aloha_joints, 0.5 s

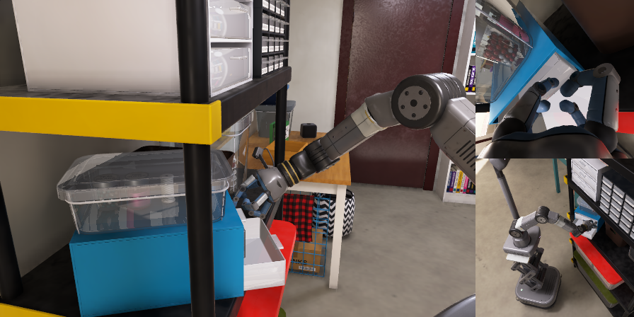R joints -5 45 86 83 52 60, 540 226 122, 33 81 -48, -19 -44 -88, 6, tips 0 0 123, 19 0 91, 0 20 91, -19 0 91. Torso joints 334. Camera -135 607 477, 83 -48 -30, -50 -87 -1
[-0.090, 0.790, 1.493, 1.441, 0.907, 1.041, 0.05, 0.000, 0.000, 0.123, 0.019, 0.000, 0.091, 0.000, 0.020, 0.091, -0.019, 0.000, 0.091, 0.334]

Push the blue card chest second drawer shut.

[-0.111, 0.817, 1.443, 1.436, 0.895, 1.071, 0.09, 0.000, -0.006, 0.126, 0.019, 0.000, 0.091, 0.000, 0.019, 0.091, -0.019, 0.000, 0.091, 0.334]
